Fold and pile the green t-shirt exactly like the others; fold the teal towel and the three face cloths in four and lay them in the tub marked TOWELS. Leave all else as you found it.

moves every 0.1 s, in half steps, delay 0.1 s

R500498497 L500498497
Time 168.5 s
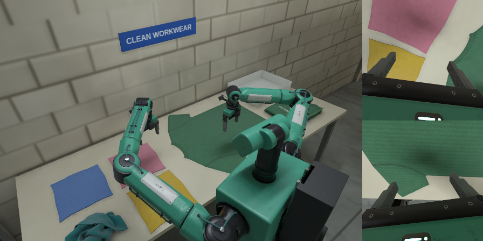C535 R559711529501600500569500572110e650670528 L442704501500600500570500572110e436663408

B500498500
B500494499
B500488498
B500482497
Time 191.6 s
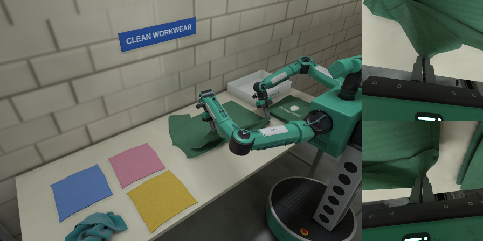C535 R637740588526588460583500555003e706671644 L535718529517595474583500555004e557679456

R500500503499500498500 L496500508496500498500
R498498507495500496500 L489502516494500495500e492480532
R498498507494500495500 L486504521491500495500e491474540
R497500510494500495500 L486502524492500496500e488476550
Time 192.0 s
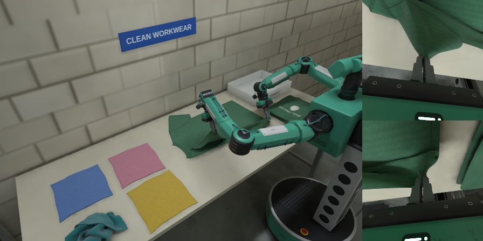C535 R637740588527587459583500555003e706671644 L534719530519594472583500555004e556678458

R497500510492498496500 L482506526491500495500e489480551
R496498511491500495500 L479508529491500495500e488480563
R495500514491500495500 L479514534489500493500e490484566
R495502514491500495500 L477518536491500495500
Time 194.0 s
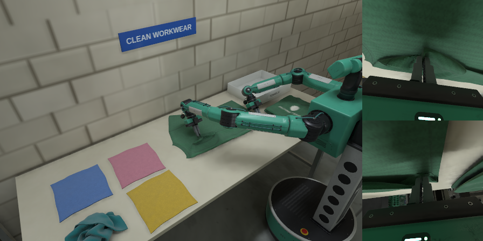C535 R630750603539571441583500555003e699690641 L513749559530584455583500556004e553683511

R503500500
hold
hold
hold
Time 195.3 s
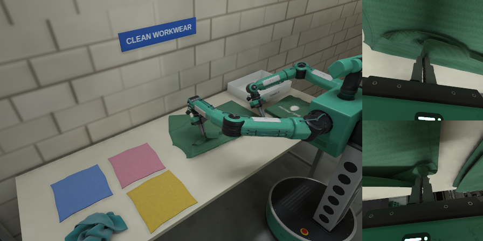C535 R632744598533580450583500556003e702681644 L521736546522591466583501555004e552676484

R512480480517500512500 L538450445516498511500
R512484480517500512500 L539450442516500511500
R514486482517500512500 L540452441517500509500
R514490479517500512500 L543456441517500509500
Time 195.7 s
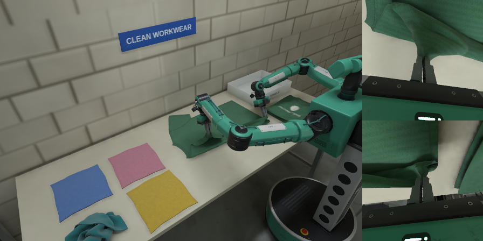C535 R635741593526588461583500556003e706673644 L529726534514596478583501555004e555677462

R514492479518500514500 L543462438517500512500
R512494480520500512500 L544470436517500512500
R514498482517500512500e499462488 L544482433516500511500
R512502480517500512500e499464488 L543494434515500509500
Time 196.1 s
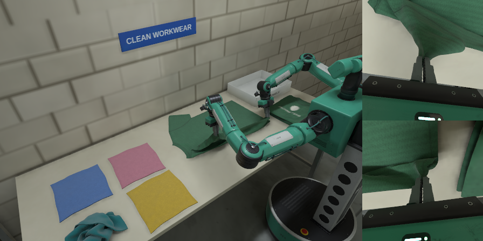C535 R637740589517595474583500556003e708665644 L538719521505599491583500556004e562685442

R512502480516500511500 L542504440513500507500
R514506482515500509500 L541512443513500507500e552562437
R512508483513500510500 L536520449511500507500
R512508483512500509500 L533524454509500505500e552540450
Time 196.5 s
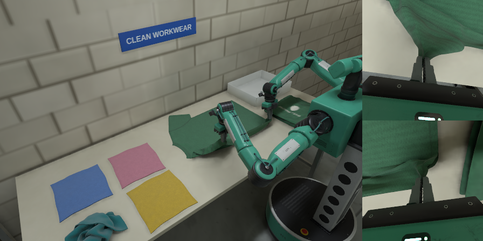C535 R639741585510598485583500556003e708658641 L546721508499600502583500556004e574697426

R512508486511500507500 L529524460508500507500e552522452
R511508489508500507500 L525522468506500505500e548512455
R507504492 L515512481
R503500498501500502500
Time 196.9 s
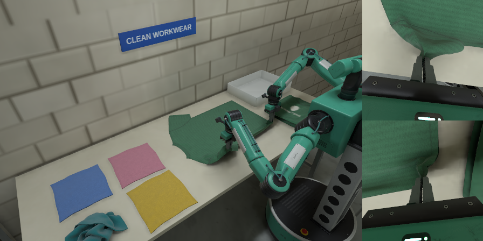C535 R641743583505600492583500556003e707654639 L551726500495600507583500556004e585704415

L503498500500500500500
L503498500
hold
hold
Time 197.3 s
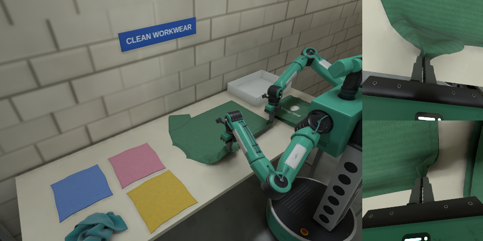C535 R641743583505600492583500556003e707654639 L551727500495600507583500556004e586704414

R503498498
R503496498
hold
R504498499
hold
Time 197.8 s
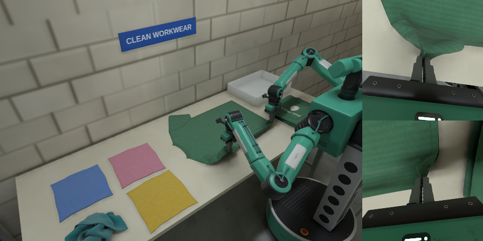C535 R641743582505600492583500556003e707654639 L552727500495600507583500556004e586704414

hold
R500496503498500497500 L495496509496500498500e483478511
R498494507494500495500 L488496520492500496500e467460523
R496494511491500495500 L485494527489500493500
R497494512491500495500 L482494529489500493500
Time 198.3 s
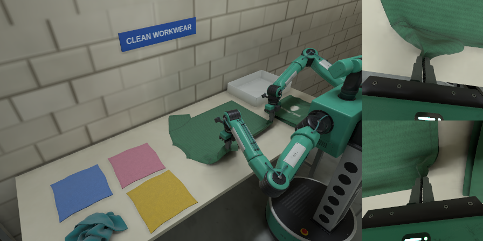C535 R641742583507599490583500556003e707655640 L550726502497600504583500556004e583700416

R497492512489500493500 L479492532487500493500
R496492511488500491500 L480494533485500491500
R493494513488500491500 L478494537485500491500
R494494515485500491500 L476494541485500491500
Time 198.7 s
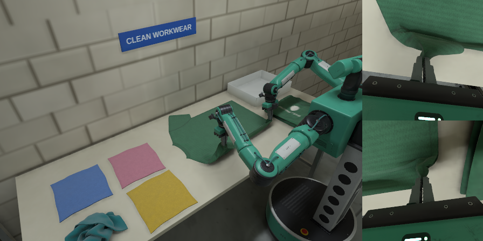C535 R640741585512598482583500555003e708660642 L545726508504600494583500556004e573694426

R494494515485500491500 L473496544484500489500
R494496515485500491500e492522503 L472498545484500489500
R494498515484498489500 L470502546484500489500
R494498515484498489500 L470504549483500491500e463468582
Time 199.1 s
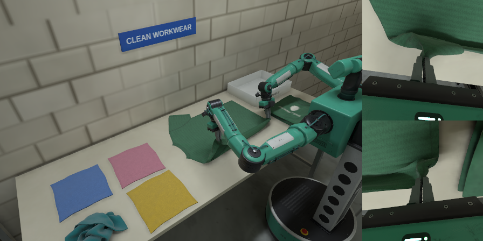C535 R638740589518594472583500555003e708665644 L539725518512598483583500556004e563687440

R492500516484500489500 L469506552483500491500
R493500518484500489500 L469508552485500491500
R493504518484500489500 L470516549485500491500
R492506516484500489500 L470518549485500491500
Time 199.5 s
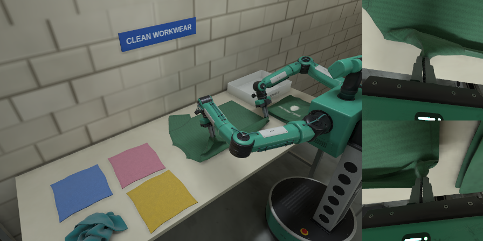C535 R635740592526588460583500556003e706671644 L532727529520594471583500556004e556681458

R492508519486500488500 L470522549485500491500
R492508519487500490500 L470526549487500493500e487486594
R492510519487500493500 L471530548489500496500e491478596
R493512518487500493500 L473530546492500496500e495486592
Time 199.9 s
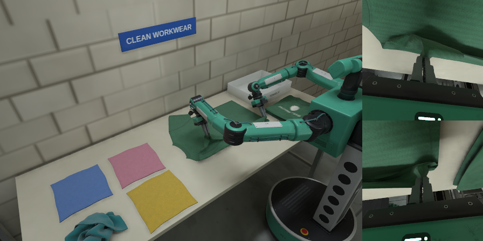C535 R633742596533581451583500555003e703678644 L525733540527588461583500556004e552679477

R495514516489500493500 L476534541495502496500e496504586
R494516515491500492500 L477538536496502498500
R494518515492500493500 L480538533497500500500
R494520515494500495500 L483536531497500500500
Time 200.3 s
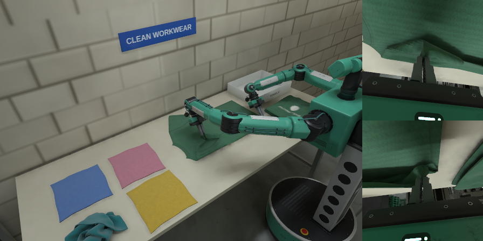C535 R631745600537574444583500555003e701684643 L519741549530585456583500555004e551679494

R495518514496498498500 L486534528
R497518512497500500500 L490530523
R498512507 L494516512
R501504502500500500500
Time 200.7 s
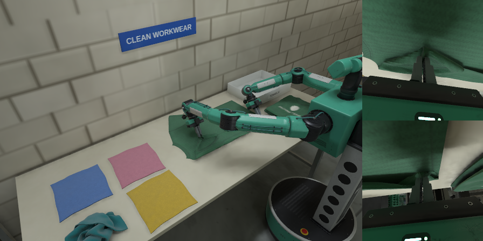C535 R629749603539571441583500556003e698689641 L515749556530584455583500555004e552683505

hold
hold
hold
R503498500500500500533 L503498500500500500532
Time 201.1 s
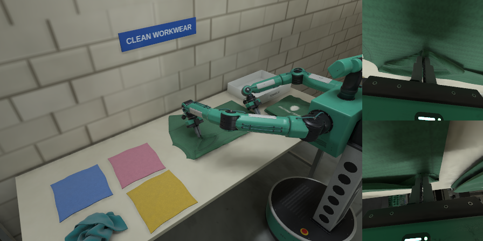C535 R629750604539571441583500556003e698690641 L515749556530584455583500555004e552684506

hold
hold
hold
hold
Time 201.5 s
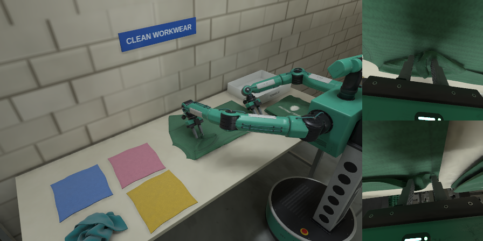C535 R629750604539571441583500556036e698690641 L515749556530584455583500555036e552684506

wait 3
R500498503501500502500 L501496502
R496498508 L499496506
R491498515506500505500 L493496513501500502500
R487498523512500509500 L486496521506500505500
R482492532516500511500e491472492 L484492528512500509500
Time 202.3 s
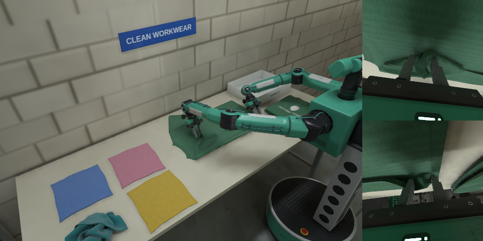C535 R628750606538572443583500555036e697689641 L514749558530584455583500555036e553684509

R477484538521500514500e485466491 L480486533517500512500
R470474543525500516500 L477476538521500514500
R471464548526500518500 L473466544522500516500
R470454549528500519500 L473456546523500517500e503476518
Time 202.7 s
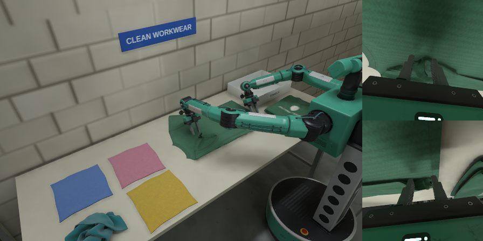C535 R622747614531583454583500556036e696682640 L509747565523591465583500555036e553683510

R470446549528500519500 L471448548526500518500
R473446544528500519500 L473448541526500518500
R479452534528500519500 L479454532523500517500
R486464524521500514500 L487464523518500514500
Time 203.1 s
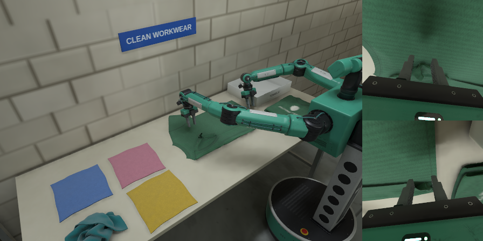C535 R615737624519594472583500556036e697671639 L502737575512598483583500555036e554677510

R495482509511500507500 L496482511511500507500
hold
R503500500
hold
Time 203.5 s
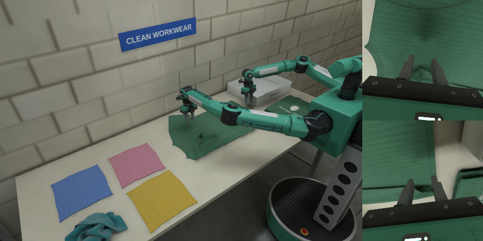C535 R613732627513597482583500556036e698667638 L500733578506599492583500555036e553676508

hold
hold
L505496496
hold
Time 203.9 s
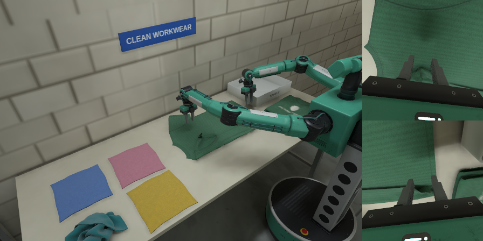C535 R613733627513597482583500556036e699667638 L500733578506599492583500555036e553676507

hold
L503498500
hold
R503498498500502500494 L504498499500500500494
R507498492501508502500 L508496494500506500500
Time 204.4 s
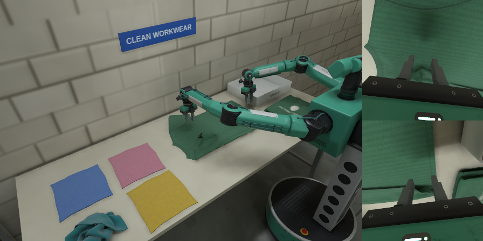C535 R613733627513597482583500556036e699667638 L500733578506599492583500555036e553676507

R510498490503514500494 L513496487500512500494
R513498487504518499500 L516496485503516500500
R512498483504520499494 L516496485503518500494
R512498483504524502500e508484501 L515496483503518500500
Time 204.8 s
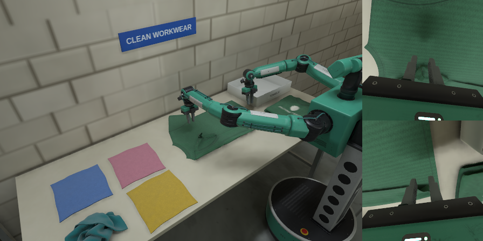C535 R615733625511598482588499548024e700665639 L502733576505600492587499549024e553675503

R515498483504526502494 L518496484503520500494
R517496482504526499500 L521496481503522500500
R516498478504526499496 L521496481503524500496e497496477
R516498478506528501500 L521496478503524500500
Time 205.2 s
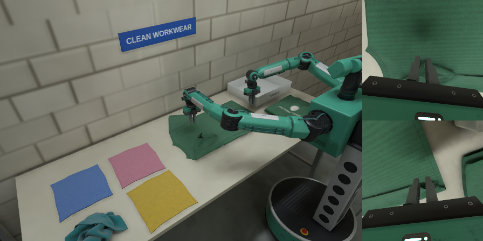C535 R617733622508598484595498531012e704661640 L505733573504600493594499535012e552676496

R518498478506530501500 L523496477503524500500
R517498477507532499500 L524496479503526500500
R517498477507534499500 L524496479503528500500
R519500475506534501500 L523498477503528500500
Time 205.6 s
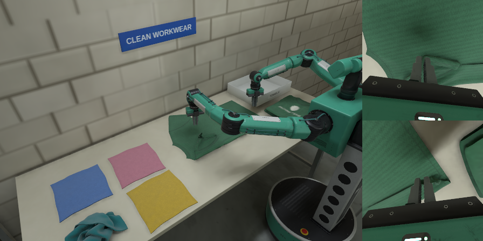C535 R620733617504599488600497509007e706656640 L509732568502600495599499517006e552675488

R519498475506534501503 L524498476503528500504
R519500475507534499503e500472487 L526498478502528499504
R519500475507534499500e499472486 L524498476502528499500
R519502475504534499497e499474486 L524500476503530500497
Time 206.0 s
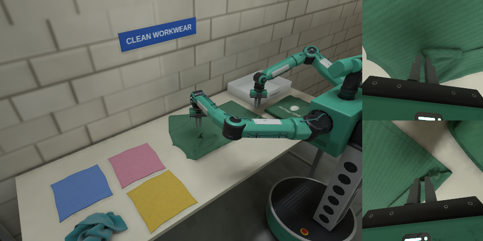C535 R624733612501600493598497483010e708650638 L514732563501600496600499496010e552676480

R520502477504534499500 L524502476504528499500
R520504477504532499500 L524502479503528500500
R518508478504532499500 L524504479503528500500
R517508479504532499500 L522508480502526499500
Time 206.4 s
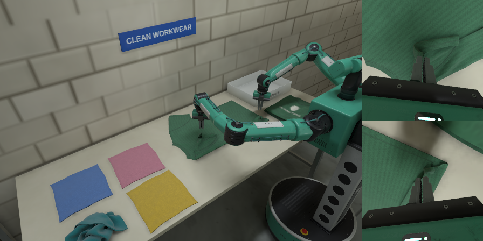C535 R627734607501600496591498458004e708643635 L519733558500600499597500474004e553678472

R515512481503532500500 L521510481502526499500
R517514482503530500500 L519514482502526499500e504504482
R515516483503528500500 L521516484500524500500e503502485
R513518485502526499500 L519518485500520500500
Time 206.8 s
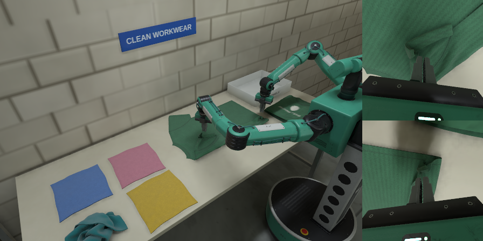C535 R630737603500600499578500438004e707640632 L523736554500600500590500456004e554680466

R510518487500526500500 L517520487500520500500
R510518490500524500500 L515520486500518500500
R510516490500522500500e489496489 L515520486500516500500
R510514490500520500500e489496489 L514518489500514500500
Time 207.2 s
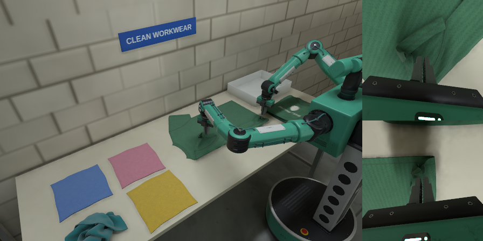C535 R632741600500600500565500424004e705638629 L526741551500600500582500443004e555681463

R509514493500516500500e491500492 L511514491500512500500
R506508495e495502496 L506506495500508500500
R503502498500502500500
hold
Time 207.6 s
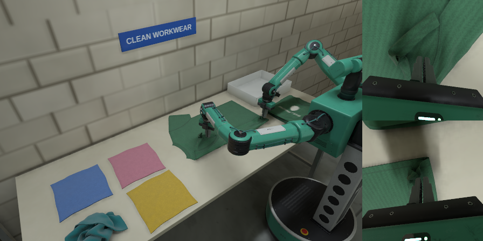C535 R634744599500600500556500417004e704637627 L527744550500600499577499436004e555683461

hold
hold
hold
L503498500
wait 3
R507516499 L498516501
R512534499 L494532502
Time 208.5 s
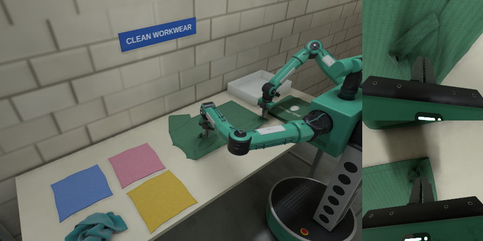C535 R634745599500600501556500417004e704637627 L527745550500600500576500436004e555683461

R512540499 L492538503
R510534500 L492532503501500502500
R507526499 L496522501
R507516499 L498512501
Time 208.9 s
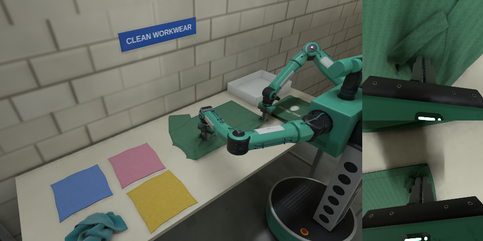C535 R635753599500600501556500417004e702640628 L525753551500600500576500436004e554684462

R504510499 L500508500
R504506499
L500502500
hold
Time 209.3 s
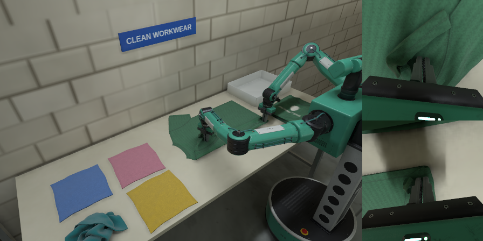C535 R636755599500600501556501417004e701641628 L525754551500600500576500435004e554685463

hold
hold
R494504512499500498540 L489502511500500500540e496490518
R487504525499502498540 L476502521500500500540
R483504531498502501540 L471502525500500500540
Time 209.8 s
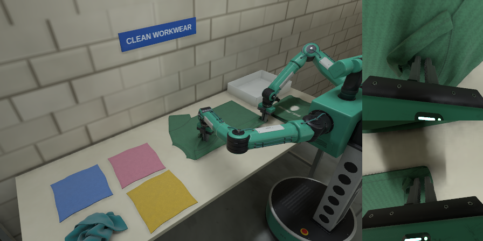C535 R635755600500600500556500417021e701642628 L523754552500600500576500435021e554684464

R485504527500500500540 L476502521500500500540
R489504521500500500527 L476502518500500500540
R492504516 L476504518500500500540
R496502511 L482504516
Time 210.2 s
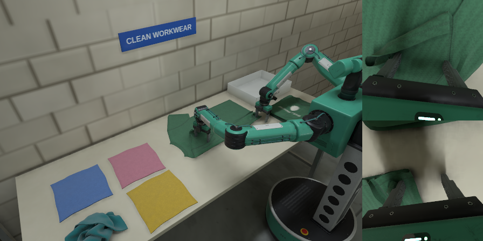C535 R632755605500600501556501417076e701644630 L518754557500600500576500435099e553683471

L487502513
L492502506
hold
hold
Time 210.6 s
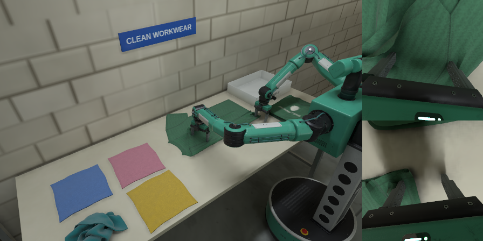C535 R631755606499600501555501417076e701645631 L515754559500600501576500435109e552683475

hold
hold
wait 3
R508504491 L507504492
R514504482e494494492 L511504484
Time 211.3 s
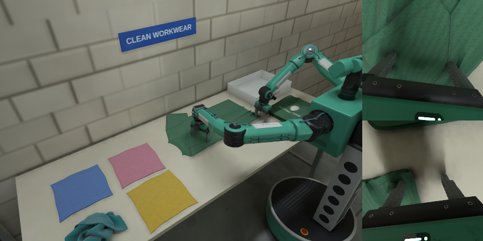C535 R631755606499600501555501417076e701645631 L515754559500600501576500435109e552683475

R520502474 L516502478
R524502469 L518502474
R527502466 L519502472
R527502464 L520502470
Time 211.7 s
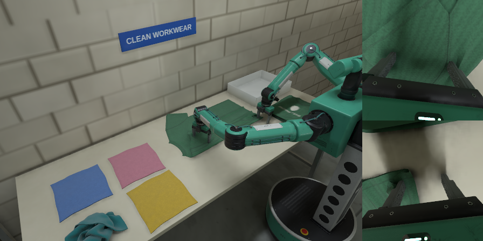C535 R635755601499600501555501417077e701642628 L518754555500600501576501435109e553683470

R529502462 L523502467
R529502460 L523502467
R531502458 L523502467
R529502460 L524504466
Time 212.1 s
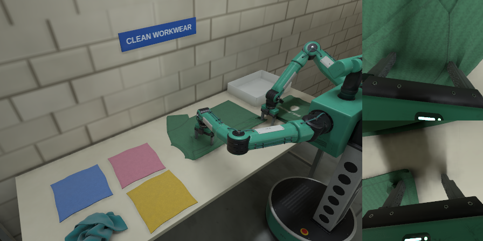C535 R640755593499600501555501417077e700638626 L522754549500600501576501435109e554684463

R528502461 L523502467
R529502462e492488483 L521502468
R527502464 L521502471
R525502468498500497500 L520502474
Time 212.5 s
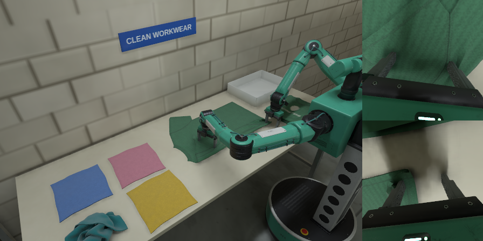C535 R645755585499600501555502417077e699635622 L526754543500600501576501435109e556686456

R522502473 L517502477
R520502477 L512502480
R513502485 L509502485
hold
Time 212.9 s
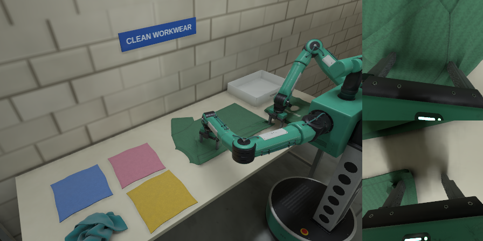C535 R648755580499600501555501417077e698632619 L529754539500600501576501435109e558687451

hold
hold
R511502489 L509502488
R518504478 L516502478
R524502469 L521502468
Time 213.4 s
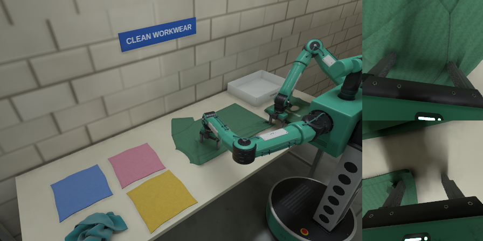C535 R649755579500600501555501417077e698632618 L529754538500600501576500435109e559687450

R526502465 L526502465
R529504462 L528502461
R532502460 L529502460
R533502457 L530502457
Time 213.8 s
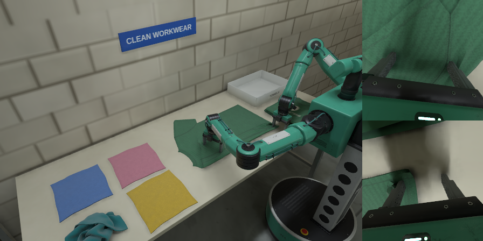C535 R653755573499600501555501417077e696629613 L534754532500600501576501435109e562689443

R533504457e485490471 L530502457
R533502457 L530502457
R533502457e487504487 L530502457
R529502460e489516506 L528502461
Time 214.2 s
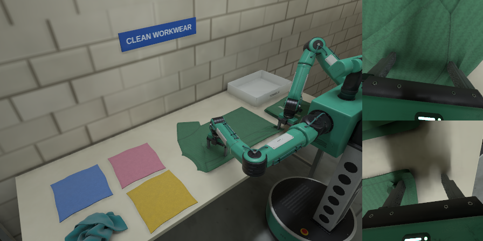C535 R659755564499600501555502417077e694625606 L539754523500600501576501435109e567691434

R526502465e488514504 L526502465
R525502470e487510500 L523502467e522514473
R522502473e490510503 L519502472
R515502483e494512505 L512502483
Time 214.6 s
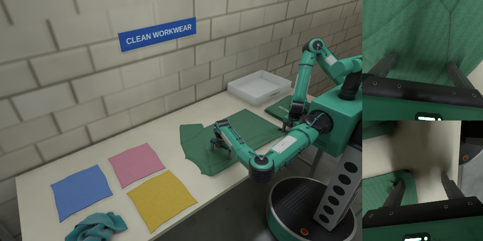C535 R664755557499600501555501417077e692626605 L544754516500600501576501435109e573693427

Re498508507
hold
hold
hold
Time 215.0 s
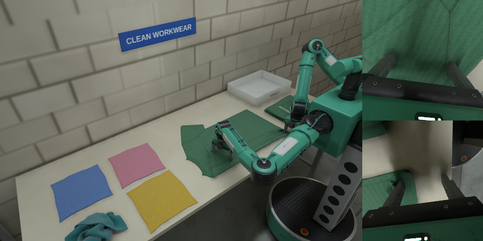C535 R665755555499600501555501417076e691627605 L545754514500600501576500435110e574694425

R502480499 L502478499
R501456502 L501456502
R494444515 L494442515
R485444529 L484442528
